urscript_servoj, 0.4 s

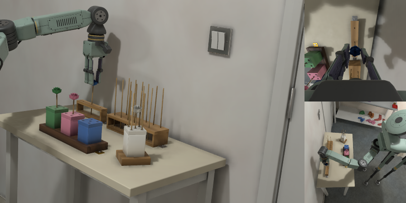R joints -57 106 81 73 77 103 71, 786 193 157, 0 0 -100, 100 2 0, 31. Torso joints 618. Base. Camera -317 -1263 520, 68 69 -23, 72 -68 8
servoj([-0.9942, 1.8426, 1.4224, 1.2707, 1.3505, 1.7906, 1.2342])
rq_move(189)
set_torso([0.618])
set_base([0.000, 0.000, 0.0000])

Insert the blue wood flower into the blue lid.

servoj([-0.9649, 1.9071, 1.3901, 1.1875, 1.3163, 1.8581, 1.2650])
rq_move(197)
set_base([0.000, 0.000, 0.0001])
